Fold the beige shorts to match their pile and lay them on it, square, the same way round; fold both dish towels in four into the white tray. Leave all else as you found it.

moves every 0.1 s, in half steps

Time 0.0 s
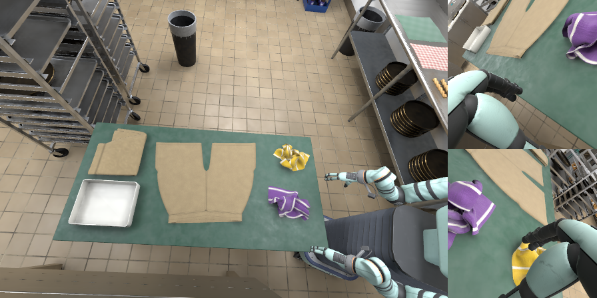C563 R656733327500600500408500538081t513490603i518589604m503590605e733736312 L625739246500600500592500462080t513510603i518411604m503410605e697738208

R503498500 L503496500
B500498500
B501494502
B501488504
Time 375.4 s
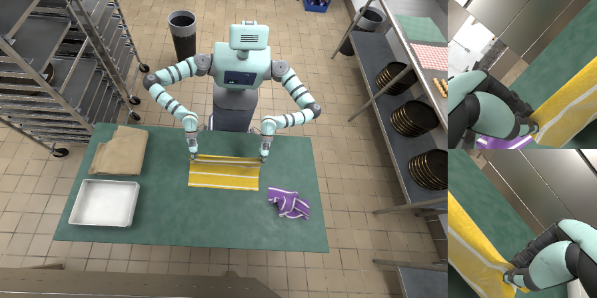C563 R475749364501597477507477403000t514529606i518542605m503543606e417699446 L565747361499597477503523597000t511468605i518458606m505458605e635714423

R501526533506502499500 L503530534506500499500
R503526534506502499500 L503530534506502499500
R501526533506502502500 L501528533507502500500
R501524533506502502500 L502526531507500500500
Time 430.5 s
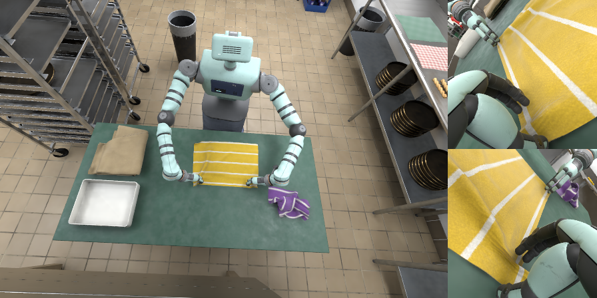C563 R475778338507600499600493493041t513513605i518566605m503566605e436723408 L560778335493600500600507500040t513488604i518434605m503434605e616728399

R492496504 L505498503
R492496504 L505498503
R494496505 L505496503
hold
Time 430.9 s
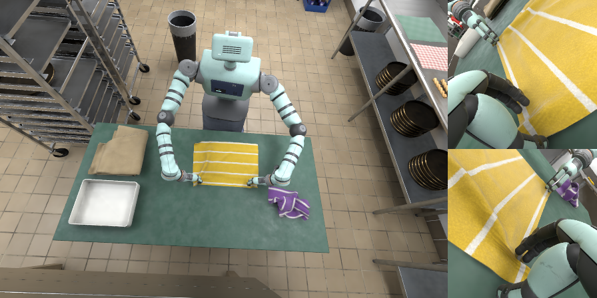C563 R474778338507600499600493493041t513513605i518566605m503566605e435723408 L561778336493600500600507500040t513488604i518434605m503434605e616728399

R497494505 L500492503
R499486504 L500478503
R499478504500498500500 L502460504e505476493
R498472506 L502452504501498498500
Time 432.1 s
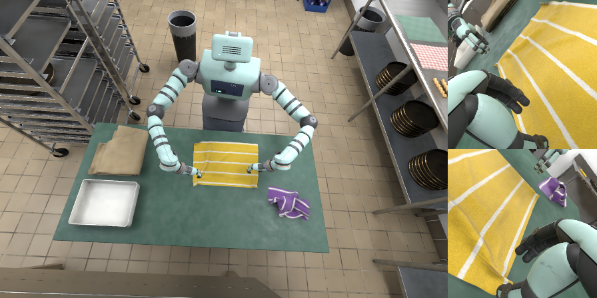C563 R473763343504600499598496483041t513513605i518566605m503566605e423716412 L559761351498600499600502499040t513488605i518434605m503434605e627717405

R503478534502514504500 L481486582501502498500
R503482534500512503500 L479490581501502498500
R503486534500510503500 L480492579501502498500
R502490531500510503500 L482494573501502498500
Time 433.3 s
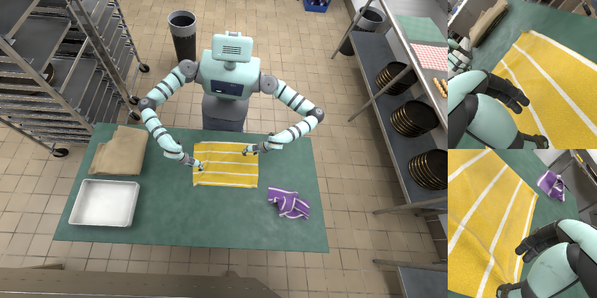C563 R475759352500600500596500472041t513513605i518566605m503566605e412711418 L553760375500600500600500498040t513488605i518434605m503434605e636712415

B498473538
B498463551
B499456561
B499452567
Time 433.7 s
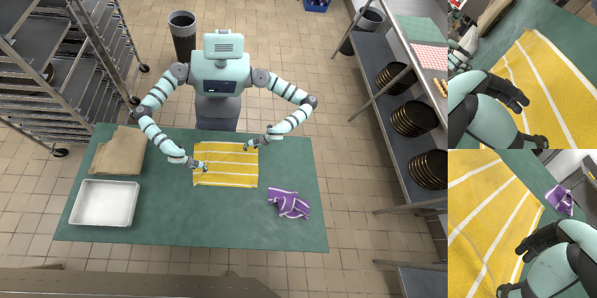C563 R482759350500600500599500490041t513513605i518566605m503566605e409711405 L555759386500600500599500515040t513488605i518434605m503434605e631712435

B499451569
B499453566
B498458558
B498466548
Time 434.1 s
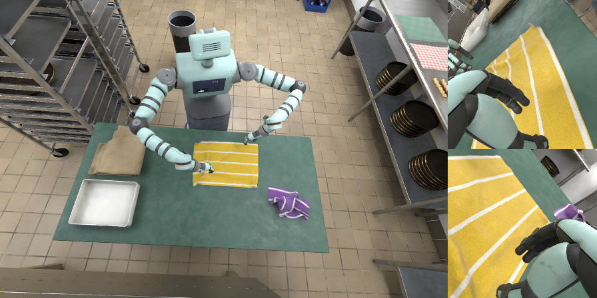C563 R490760347500600500600500509041t513513605i518566605m503566605e408711387 L554759397500600500594500534040t513488605i518434605m503434605e619712460

B499475535
B500487519
hold
hold
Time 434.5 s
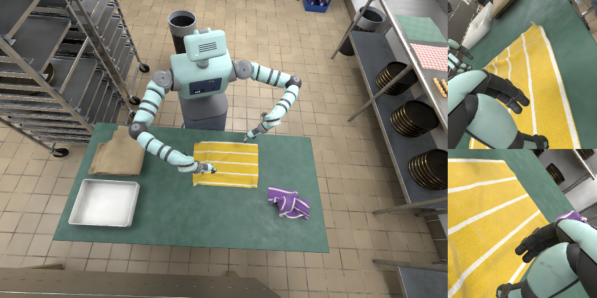C563 R492760347500600500599500514041t513513605i518566605m503566605e409711381 L555760399500600500592500539040t513488604i518434605m503434605e614712469

hold
hold
hold
hold
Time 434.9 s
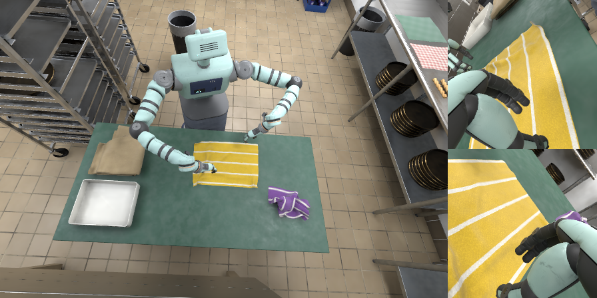C563 R492759347500600500599500514041t513513605i518566605m503566605e409711381 L555759399500600500592500539040t513488605i518434605m503434605e615712469

hold
hold
hold
hold
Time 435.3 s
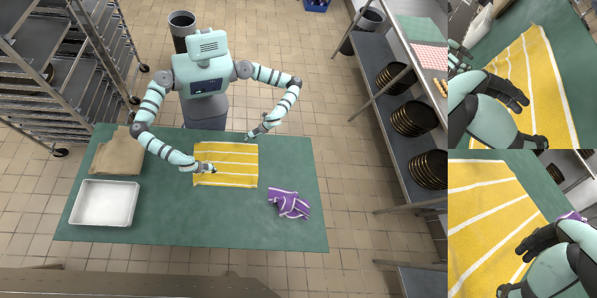C563 R493759347500600500599500514041t513513605i518566605m503566605e409711381 L555760399500600500592500539040t513488604i518434605m503434605e615712468

R512498496500502500500 L478498504500506500500
R528498488500506500500 L457498506500512500500
R538502485500508500500 L445502505500516500500
R542506483500508500500 L439506506500520500500
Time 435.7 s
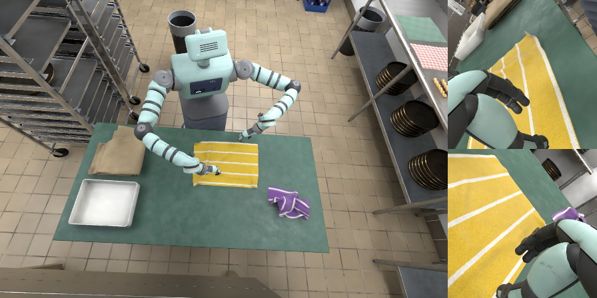C563 R499760344500600501600500509041t513513605i518566605m503566605e414712380 L545760400500600500596500529040t513488604i518434605m503434605e613714463

R543508481498510499500 L435508508500524500500
R544512483498512499500 L434512507500524500500
R542516483497512500500 L437516506500526500500
R539520486497512500500 L443520508500526500500
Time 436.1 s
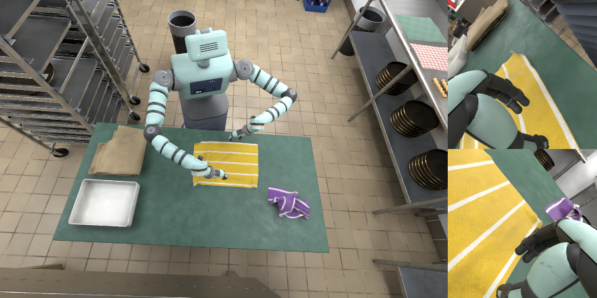C563 R508763340500600500600500502041t513513605i518566605m503566605e425714379 L533764401500600500599500513040t513488605i518434605m503434605e608720453

R535522488498512499500 L449522506499524502500
R529526491500510500500 L457526506499522502500
R522532493 L467532506500516500500
R518536496498502499500 L474538506
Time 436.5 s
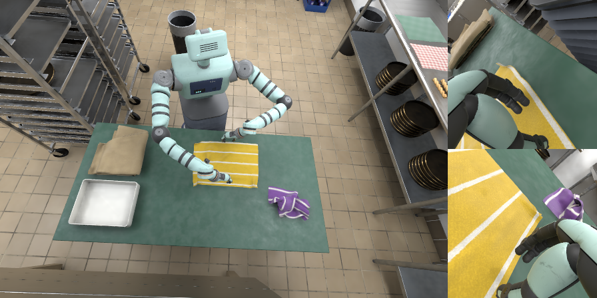C563 R515771337500600501600500495041t513513605i518566605m503566605e434717379 L523771402500600500600500496040t513488605i518434605m503434605e602726445

R513538499 L480538503500502500500
R509534501 L486532502
R503518502 L490518503
L496504502
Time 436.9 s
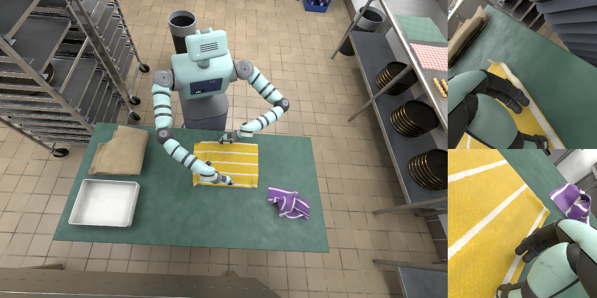C563 R517778337500600500600500495041t513513605i518566605m503566605e437722381 L521778402500600501600500495040t513488605i518434605m503434605e599731445

hold
hold
R499498502 L499498502
R499500502 L499500502
R498502503 L500500503
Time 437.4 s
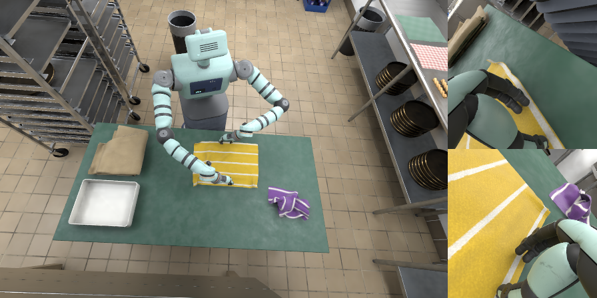C563 R517778337500600500600500495041t513513605i518566605m503566605e438722381 L521778402500600500600500496040t513488605i518434605m503434605e599732445

R498502503 L499500502
R498502503 L499502502
R499502502 L499502502
R499504502 L499500502
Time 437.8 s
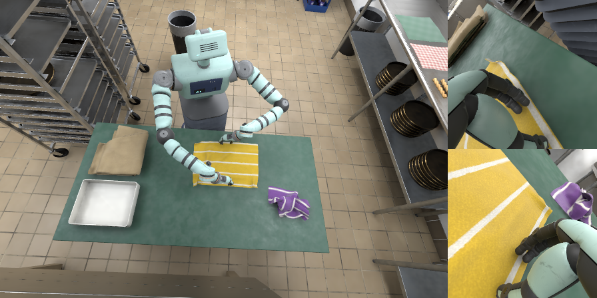C563 R517779337500600500600500495041t513513605i518566605m503566605e438723381 L521779402500600500600500496040t513488605i518434605m503434605e599732445

R498504503 L499500502
R498504503 L499502502
hold
Ri500499500
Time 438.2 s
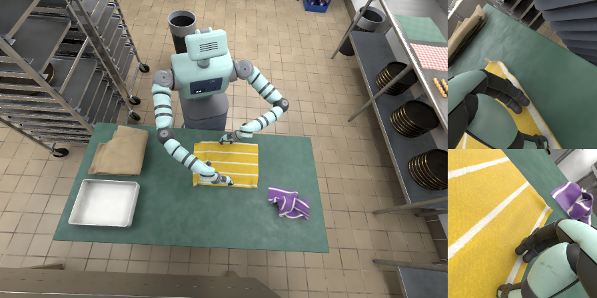C563 R517779337500600500600500495041t513513605i518566605m503566605e438723381 L521779402500600500600500496040t513488604i518434605m503434605e599732445

hold
Rt500500499
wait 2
Rt500505500i500495500m500495500 L497498500t500495500i500505500m500505500
R500504503 L494500501
R503502502 L494500501t500495500i500505500m500505500
